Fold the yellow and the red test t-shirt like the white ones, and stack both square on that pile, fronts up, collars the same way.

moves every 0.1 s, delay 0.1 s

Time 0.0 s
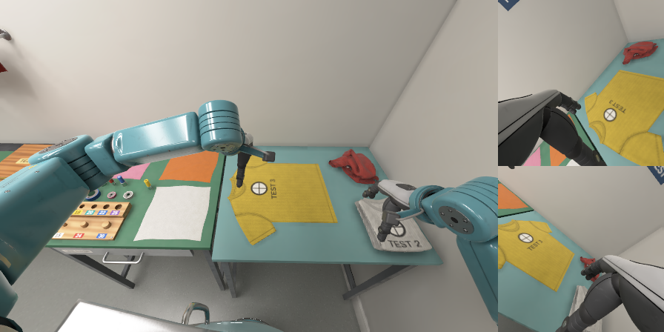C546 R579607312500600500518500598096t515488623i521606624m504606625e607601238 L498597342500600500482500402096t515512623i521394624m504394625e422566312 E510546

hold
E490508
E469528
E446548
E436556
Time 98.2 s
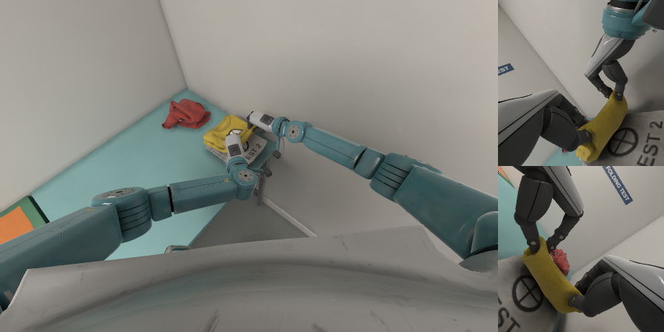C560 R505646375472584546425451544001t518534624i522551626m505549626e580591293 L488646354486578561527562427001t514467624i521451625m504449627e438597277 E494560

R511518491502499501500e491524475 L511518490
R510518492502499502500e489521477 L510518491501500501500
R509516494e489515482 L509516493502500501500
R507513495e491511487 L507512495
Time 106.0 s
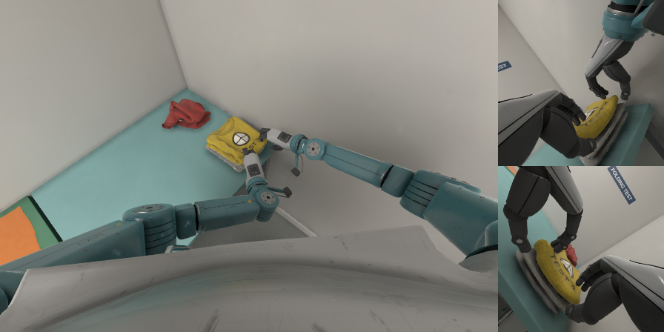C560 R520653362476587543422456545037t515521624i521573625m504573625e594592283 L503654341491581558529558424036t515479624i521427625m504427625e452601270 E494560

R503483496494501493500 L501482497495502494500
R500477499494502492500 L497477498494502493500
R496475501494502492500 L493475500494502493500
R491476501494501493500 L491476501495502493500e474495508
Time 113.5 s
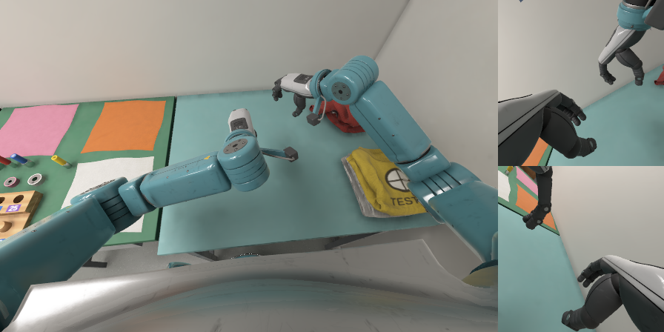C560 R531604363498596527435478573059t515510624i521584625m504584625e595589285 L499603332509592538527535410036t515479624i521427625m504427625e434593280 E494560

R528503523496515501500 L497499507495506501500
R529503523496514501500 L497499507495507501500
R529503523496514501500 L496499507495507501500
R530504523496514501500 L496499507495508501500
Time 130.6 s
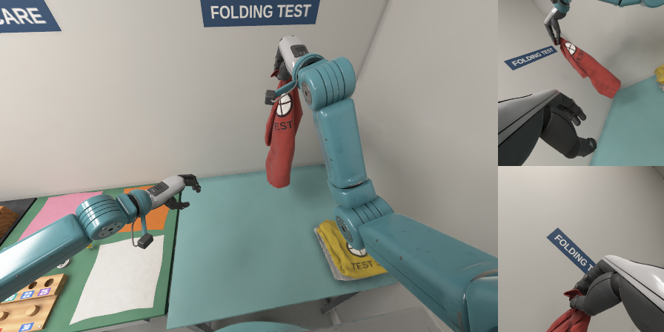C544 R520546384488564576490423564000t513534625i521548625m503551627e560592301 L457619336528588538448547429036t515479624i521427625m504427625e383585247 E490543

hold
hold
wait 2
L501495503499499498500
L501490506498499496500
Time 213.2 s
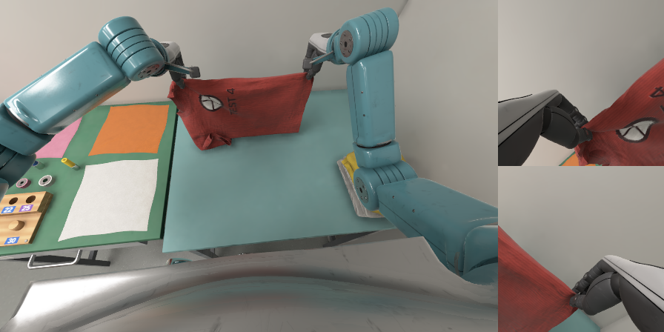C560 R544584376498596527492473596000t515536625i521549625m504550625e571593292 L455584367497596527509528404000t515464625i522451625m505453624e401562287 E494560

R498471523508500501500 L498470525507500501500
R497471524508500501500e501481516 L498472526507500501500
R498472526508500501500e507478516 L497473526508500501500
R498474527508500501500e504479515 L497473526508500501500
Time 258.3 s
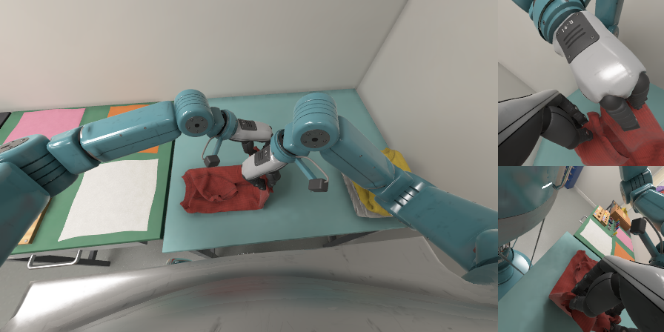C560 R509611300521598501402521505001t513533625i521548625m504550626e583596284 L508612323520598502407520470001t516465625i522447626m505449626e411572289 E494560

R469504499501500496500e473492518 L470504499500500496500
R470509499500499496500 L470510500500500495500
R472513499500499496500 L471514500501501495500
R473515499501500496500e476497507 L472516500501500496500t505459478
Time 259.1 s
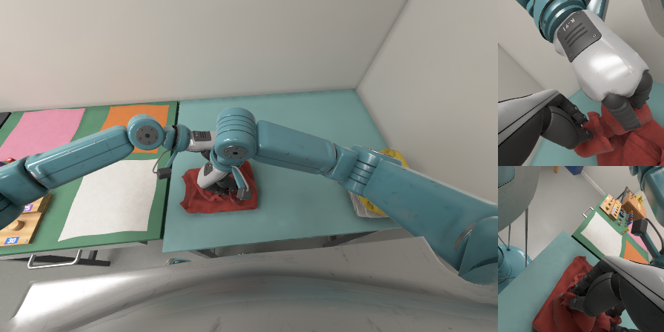C560 R486621299534594502406533505001t513532625i521547625m504550626e561589296 L485621322533594503410532471001t516465625i522447626m504449626e392575273 E494560

R475519499501500497500 L475519500501500496500
R476520499501500496500 L475520499501500496500
R478519499501500496500 L478520499501500496500
R481517499500500497500e480496499 L481518500501500497500
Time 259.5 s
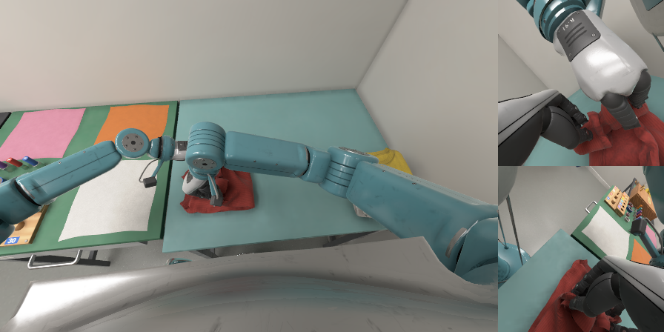C560 R476629299539592503408539505001t513532625i521547625m504550626e550588296 L475629322539592503412538471001t516464625i522447626m504449626e389579265 E494560

R486514499e486494502 L486515500500500498500
R490510500500500499500e490494503 L490511500500500499500
R495506499 L495506500500500499500
hold
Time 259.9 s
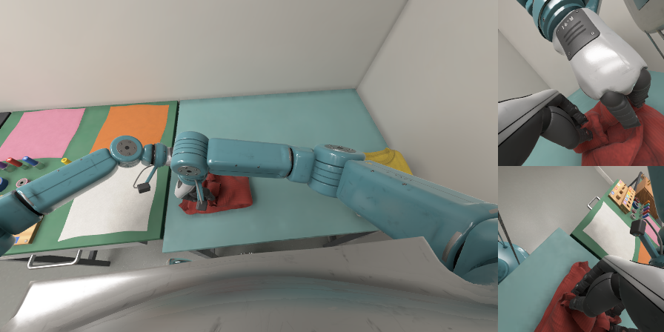C560 R470634299542591503409542505001t513532625i521547625m504550626e543586296 L470634322541591504413541471001t516464625i522447626m504449626e388582260 E494560

L500500500
hold
hold
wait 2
R498499500501500499500 L499499499
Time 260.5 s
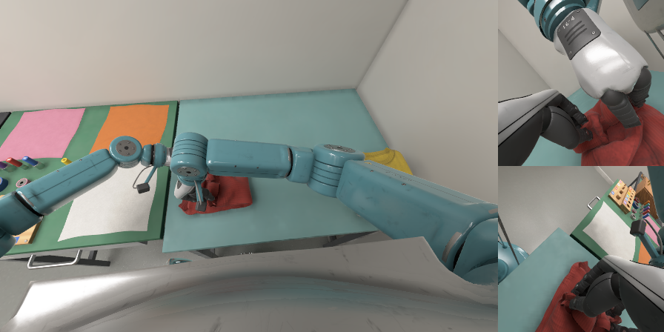C560 R470634299542591503409541505001t513532625i521547625m504550626e543586296 L469634322542591503414541471001t516464625i522447626m504449626e388582260 E494560

R497498500t506536484i497482490m501491494e496493504 L498498498t503467484i497521489m501510493
Rt503513495i500504499m500509499e498493505 Lt501491496i499500498m500492499
Rt502488500i500526502m500523500 Lt499515500i499476501m500478500
Rt501479500i500529500m499527500 Lt499522500i499476499m501474499
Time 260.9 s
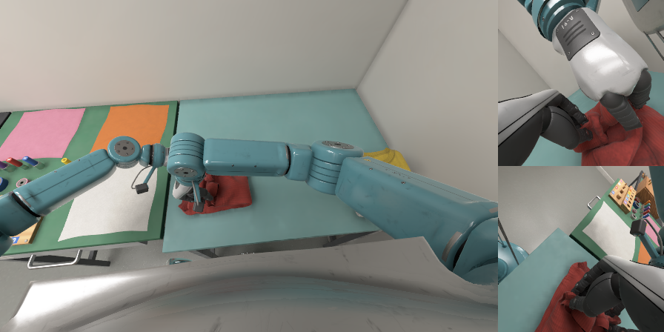C560 R469633299542591504409542505002t514534624i522550625m505552625e542584297 L469634322542591504414541471002t516464624i522446626m503447626e388582260 E494560

R499500500t501475500i499528498m500521499 Lt499527500i499476498m501479499
R498501500500500503500t500487500i499513499m500510500 L498501500500500502500t500513500i500490498
R497502500500500505500t500497500i500503500m500503500e507498503 L497502499500500505500t500504500i500497500m500497500
R496502499500500508500e511496506 L495503499500500509500
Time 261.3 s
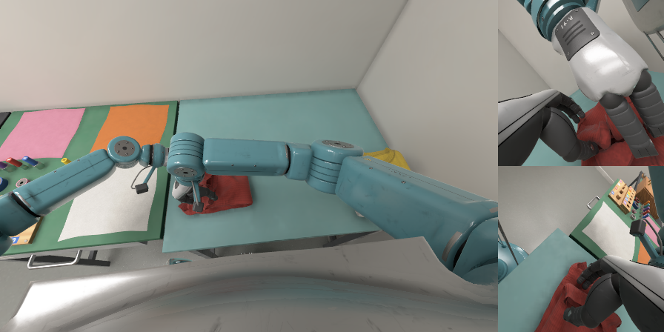C560 R469633299541591504409541505052t515513624i521581625m504579625e543584297 L469634322541591504413540471052t515487624i521420625m504421625e388582260 E494560

R493502498499499511500e514496506 L493503499499500511500
R492503498498499513500e516503502 L491504498499500513500t500499500
R491503499498500515500e517509497 L489504498499500514500
R489503498499501516500e516512494 L487503497498500515500
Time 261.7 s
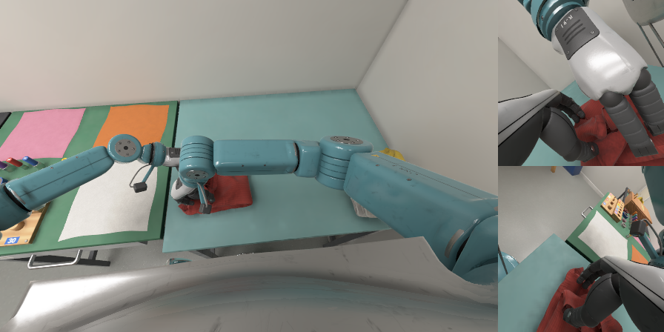C560 R466635298528596503404527504051t515514624i521579625m504580625e547584299 L465636321527596503408527471051t515486624i521421625m504420625e386577262 E494560

R487503497499500515500 L485502497498500515500
R485502496498500515500 L482502497498500515500
R483501496498500515500 L480500496499500515500
R483496496499500513500 L480495496499500513500
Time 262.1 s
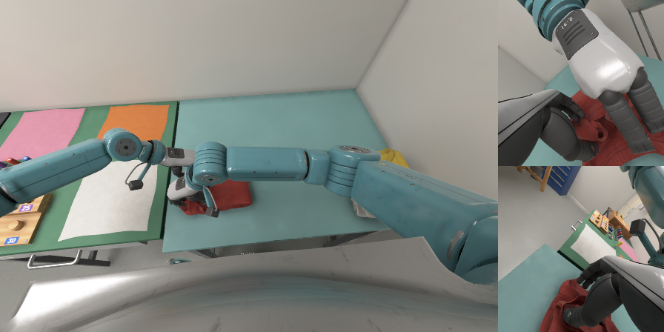C560 R460636297506600501400506504051t515514624i521579625m504580625e553589296 L458637320506600501405506470050t515486624i521421625m504420625e384572265 E494560

R484490498499500509500 L483488497499500509500
R490482499500500505500 L489482499499500505500
R497476500500501502500 L495477500
R506474500500504501500 L502475502500502501500
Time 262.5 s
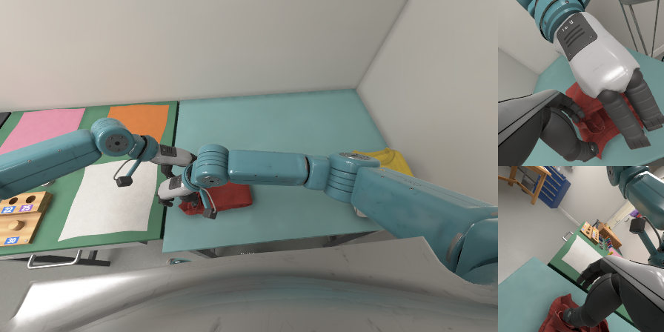C560 R453632296492600500400492504051t515514624i521579625m504580625e553590295 L451633318492600499405492470050t515486624i521421625m504420625e382567265 E494560

R513476501499506500500 L505477503
R519480502499508500500 L507481504499503500500
R521484502499509500500 L508484504499503500500
R522488502499508500500 L509488505500503500500
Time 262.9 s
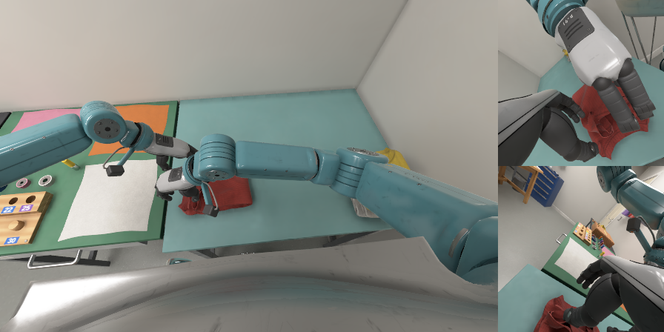C560 R457622296491600500401491512051t515514624i521579625m504580625e557589296 L452623319491600499404491472050t515486624i521421625m504420625e381564267 E494560

R520491502499507500500 L510491504500503500500e505495510
R517494502500506500500 L508494504
R512496501500505499500 L506497503
R506498500 L503499501
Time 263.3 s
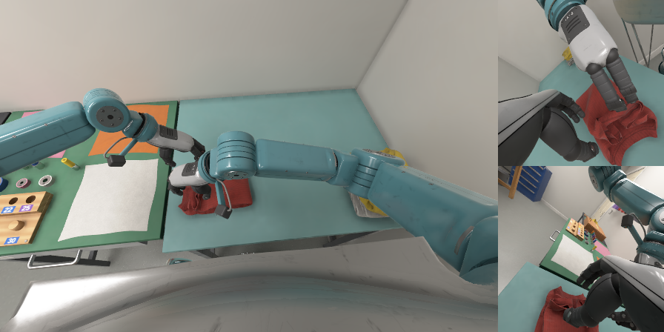C560 R466618297491600500403491523051t515514624i521579625m504580625e564590296 L456619321491600500403491476050t515486624i521421625m504420625e383562271 E494560

R502499500
R500500500 L500500500500501500500
hold
hold
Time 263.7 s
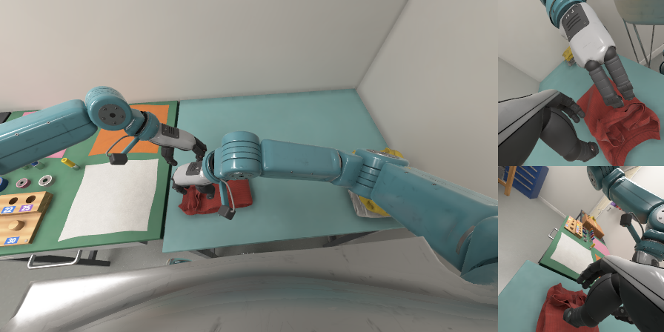C560 R468617297492600500404492525051t515514624i521579625m504580625e565590296 L456619322491600500403491477050t515486624i521421625m504420625e384562271 E494560

R500500500
B500500497
B499500488
B498501476
B496502464
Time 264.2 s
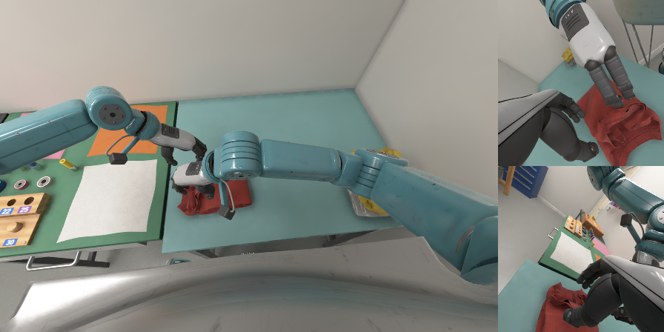C560 R468617297492600500404492525051t515514624i521579625m504580625e565590296 L456619322491600500403491477050t515486624i521421625m504420625e384562271 E494560

B495502453
B495503443
B494503435
L500500500 B494504430
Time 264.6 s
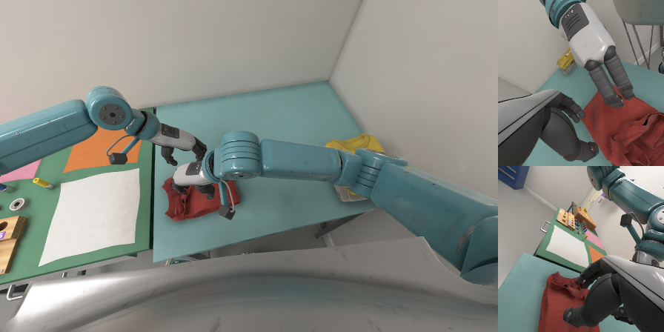C560 R467617297492600500404492525051t515514624i521579625m504580625e565590296 L456619322491600499403491477050t515486624i521421625m504420625e384562272 E494560

B493504426
B493504424
B493503425
B494503428
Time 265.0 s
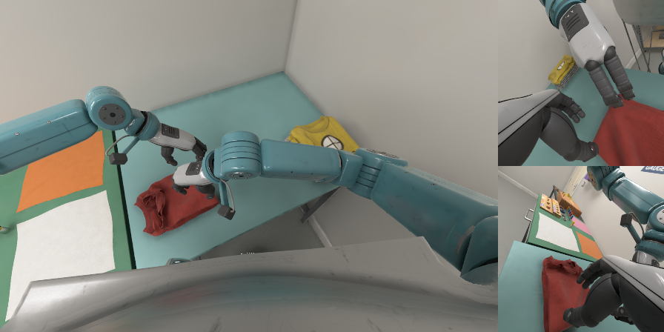C560 R467617297492600500404492525051t515514624i521579625m504580625e565590296 L456619321491600499403491477050t515486624i521421625m504420625e384562271 E494560

B494503433
B494503440
B495503448
B496502458
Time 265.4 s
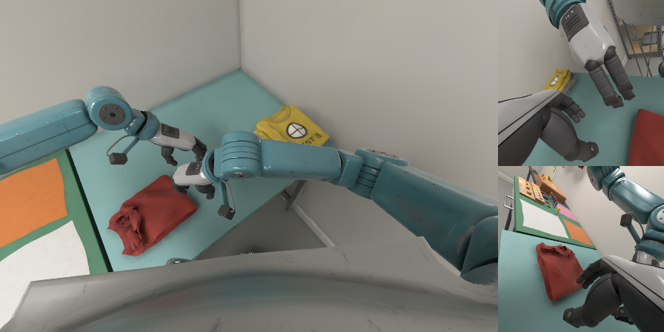C560 R467617297492600500404492525051t515514624i521579625m504580625e565590296 L456619321491600499403491477050t515486624i521421625m504420625e384562271 E494560

B497502470
B499501482
hold
hold
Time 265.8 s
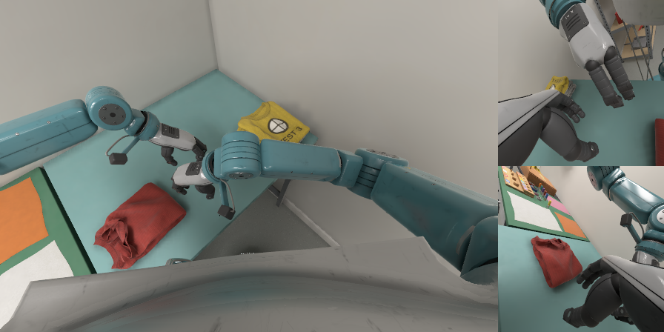C560 R467617297492600500404492525051t515514624i521579625m504580625e565590296 L456619322491600499403491477050t515486624i521421625m504420625e384562272 E494560

hold
hold
hold
R499500500500503500500t500501500i500499500m500499500 L497500500499499500500t500499500i500501500m500501500
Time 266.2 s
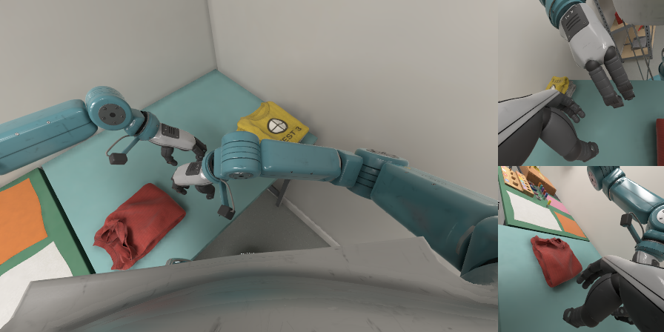C560 R467617297492600500404492525051t515514624i521579625m504580625e565590296 L456619322491600500403491477050t515486624i521421625m504420625e384562272 E494560

R497500501499506500500 L493500500499498500500t500496500i500502500
R495501501499509501500t500501500 L489500500498497500500t500499500i500501500
R494502501499512501500 L486501500497496500500
R493502500499515501500 L484501500496495500500
